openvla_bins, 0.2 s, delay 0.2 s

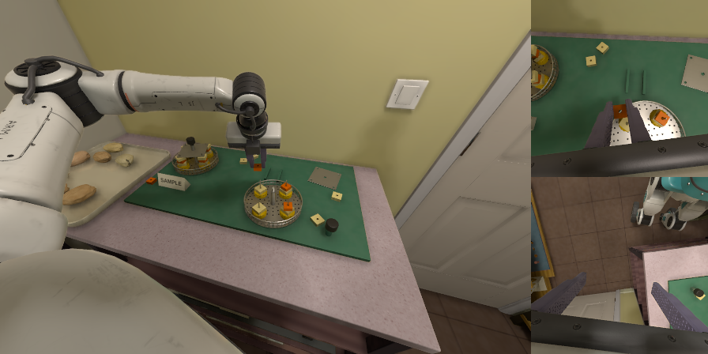R 428 108 137, 0 78 63, -85 -33 41, 128. L -25 -44 566, 2 42 91, 100 2 -3, 24. Base. Head 32 39. Camera 433, 0 -78 -63

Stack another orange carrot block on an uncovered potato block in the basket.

128 128 128 128 128 128 255 129 132 127 128 128 126 39 128 128 128 128 128
